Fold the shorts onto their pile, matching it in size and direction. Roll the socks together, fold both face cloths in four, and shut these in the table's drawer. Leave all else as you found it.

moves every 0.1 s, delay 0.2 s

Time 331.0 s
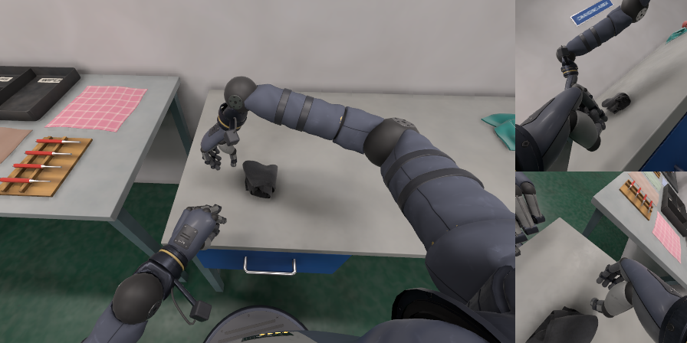C552 R479623352522597499403522504030t515524624i521569626m504570625r488569622l473571609e565577327 L480626310530577557464564432000t521456580i518452625m506457575r490460566l478462560e416626201 E488552

R508489504501507502500 L491490513495497502500
R512483507501511503500 L486484521491495504500
R516479509501515504500 L482481526489494505500
R518479508501516505500e525491497 L480480527488494505500
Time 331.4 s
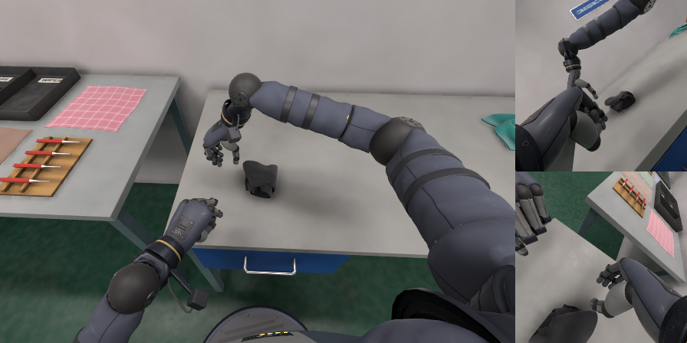C552 R481619354520598498403520512032t515523624i521570626m504571625r488570622l473572609e568576327 L477623314526580553465559427000t521456580i518452625m506457575r490460566l478462560e416627206 E488552

R518481507501516505500 L479481525488494505500
R518484506501516505500 L478482522488493505500
R517488504501516505500 L479485520488493505500
R517491502501516503500 L478487518490495504500
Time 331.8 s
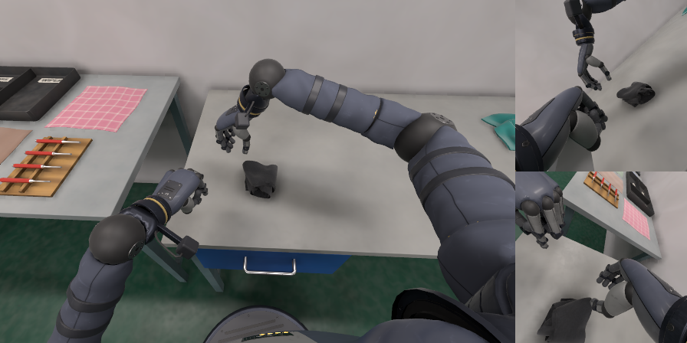C552 R487611357513599496407514533032t515523624i521570626m504571625r488570622l473572609e578573325 L469616324517589542468545417000t521456580i518452625m506457574r490460566l478462560e416629229 E488552

R518493502502516502500 L478488517491498503500
R517494502502516501500 L477489516492498503500
R517494501501517501500 L477490515492498503500
R517494501501517501500 L477491514492498502500
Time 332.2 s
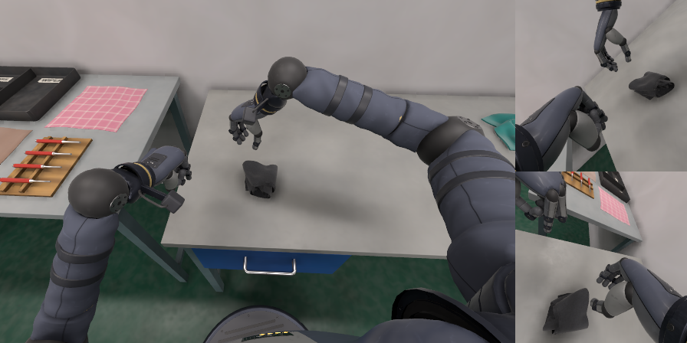C552 R495607358506600497417507556032t515523624i521570626m504571625r488570622l473572609e587572322 L459610332509596528472529408000t521456580i518452625m506457574r490460566l478462560e414625248 E488552

R518495501502516501500 L478491513492498502500
R518496501502516501500 L478492512492498503500
R518497501501517501500 L477493511492498503500
R518497500501517501500 L476494510492498502500
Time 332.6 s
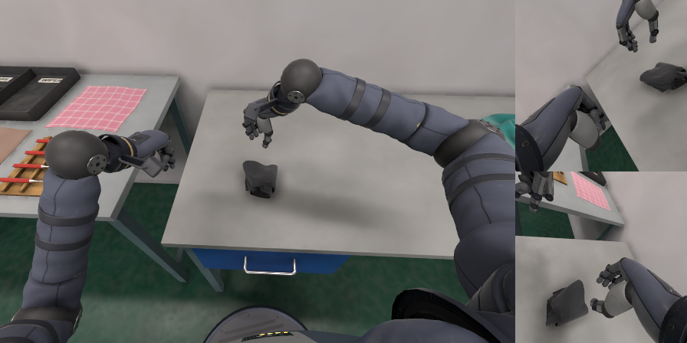C552 R504604359503600498436504577032t515523624i521570626m504571625r488570622l473572609e593572320 L447606338504599514475515404000t521456580i518452625m506457574r490460566l478462560e410619259 E488552

R517498499502516501500 L477495508493499502500
R513499500502512501500e508497496 L482497505494499502500
R509499500501508501500 L488498503496499501500
R505499500500504500500 L494499502
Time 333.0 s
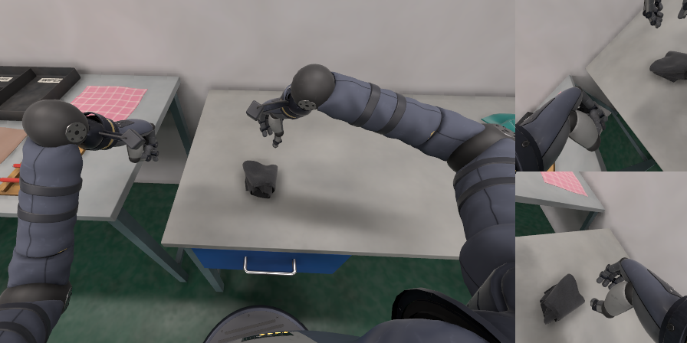C552 R511603359501600500456501590032t515523624i521570626m504571625r488570622l473572609e598572317 L438604342501600504476504403000t521456580i518452625m506457575r490460566l478462560e406612266 E488552

hold
hold
R500500499500500500500
Lt499500508i499491502m500500504r500500501
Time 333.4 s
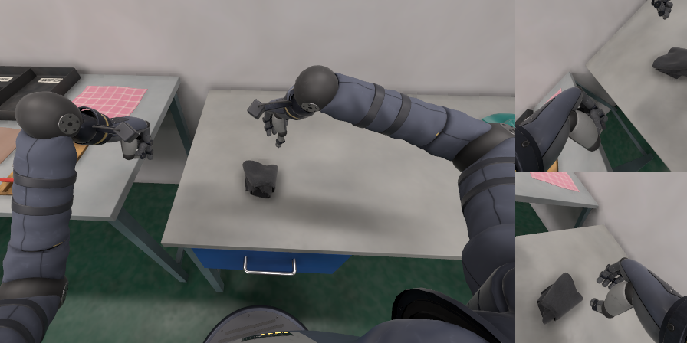C552 R513603359500600500462500593032t515523624i521570626m504571625r488570622l473572609e599571316 L435603342500600500477500403000t521456580i518452625m506457574r490460566l478462560e405610268 E488552

R500500500 Lt498509529i499472504m499498520r500502513l500501505
Lt495533542i500456502m498478541r499493537l500499527
Lt495551533i503455499m498445544r497456553l496475546
Lt497545514i504469497m499447528r498439540l493445539
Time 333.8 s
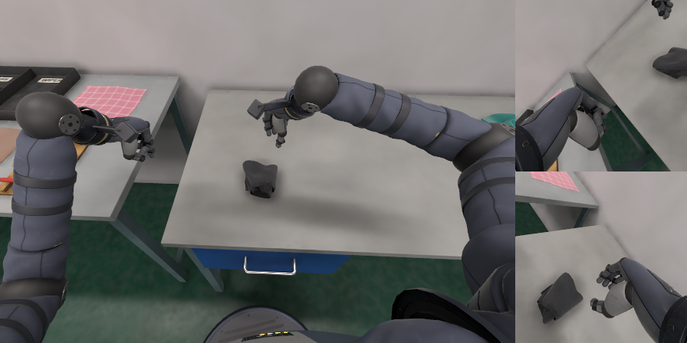C552 R513603359500600500463500593032t515523624i521570626m504571625r488570622l473572609e599571316 L435603342500600500477500403000t520459600i517437628m505457589r490462575l478463563e405610268 E488552

Lt499527500i503480496m500461508r499449516l493442516
Lm500483499r500471500l497460496
Lm500492499r500487498l501482493
hold
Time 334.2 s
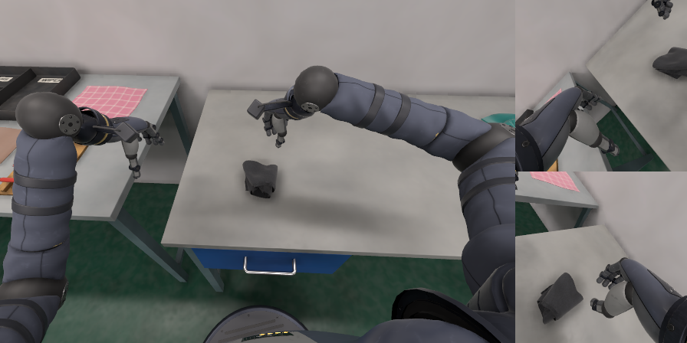C552 R513603359500600500462500593032t515523624i521570626m504571625r488570622l473572609e599571316 L435603342500600500477500403093t516508624i520399626m504401626r488406624l471414609e405610268 E488552

Ll501497498 B500500497
B500500492
B500500485
Ll500501501 B500500479
